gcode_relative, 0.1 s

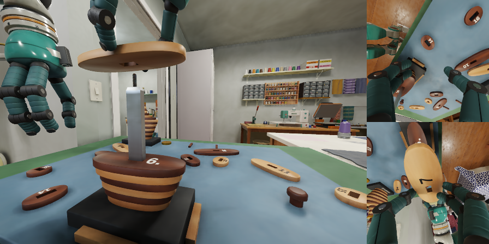R 376 75 1119, 13 52 -85, -91 39 10, 46, tips 0 -32 145, 12 36 147, -12 25 146. L 422 234 1014, 2 -16 -99, 94 33 -3, 65, tips 0 42 146, 12 -40 146, -12 -40 147. Base. Head 0 5. Camera 195 0 1034, 100 0 -9, 0 -100 0

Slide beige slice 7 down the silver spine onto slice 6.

T1 G91 G1 X2.9 Y-2.8 Z-3.0 A0.0 B0.0 C1.0 S30.9
T2 G91 G1 X0.0 Y0.0 Z0.0 A0.0 B0.0 C0.0 S65.3
